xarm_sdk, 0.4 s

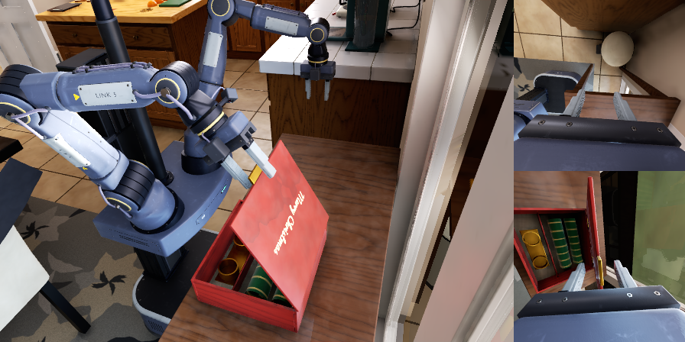R 465 -236 293, 60 2 -80, 80 2 60, 54. L 405 416 133, 0 0 -100, 100 1 0, 53. Base. Camera 706 -702 719, -36 70 -62, 92 39 -9
right.set_servo_cartesian([465.4, -235.9, 293.0, 143.0, -0.2, 91.5])
right.set_gripper_position(417)
left.set_servo_cartesian([405.5, 416.4, 133.2, 180.0, 0.0, 90.8])
left.set_gripper_position(410)
base.move(0.0, 0.0, 0.0)

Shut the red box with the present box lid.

right.set_servo_cartesian([389.6, -238.6, 235.8, 144.7, -0.2, 91.5])
left.set_servo_cartesian([405.8, 416.5, 133.1, 179.9, -0.1, 90.8])
